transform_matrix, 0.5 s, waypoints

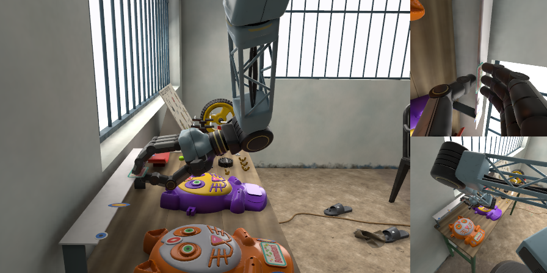R 781 188 896, 82 43 -37, 33 17 93, 9, tips 0 -17 176, 30 15 178, 0 15 178, -30 15 178. Camera 326 752 1168, 44 -86 -25, -89 -46 1
matrix: -0.466 0.331 0.821 0.781 0.885 0.171 0.433 0.188 0.003 0.928 -0.373 0.896; gripper: 0.009; thumb: 0.000 -0.017 0.176; index: 0.030 0.015 0.178; middle: 0.000 0.015 0.178; ring: -0.030 0.015 0.178

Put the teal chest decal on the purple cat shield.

matrix: -0.465 0.332 0.821 0.782 0.885 0.171 0.433 0.188 0.003 0.928 -0.373 0.896; gripper: 0.000; thumb: 0.000 -0.010 0.176; index: 0.030 0.007 0.178; middle: 0.000 0.007 0.178; ring: -0.030 0.007 0.178
